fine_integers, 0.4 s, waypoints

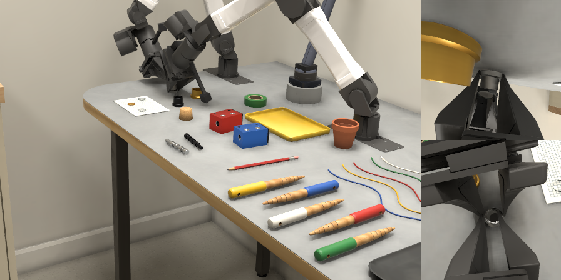R 297 -239 43, -1 72 -69, 100 1 0, 20. L 299 -219 13, 1 -75 -66, 100 1 -1, 30. Camera 1155 1305 544, -51 -78 -37, -85 53 3
29740,-23921,4260,-17355,-17569,-7430,1981,29940,-21890,1289,17003,17269,-7810,3014

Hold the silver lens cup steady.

29938,-23729,4016,-17419,-17542,-7460,1747,29940,-21890,1289,16993,17283,-7819,2740
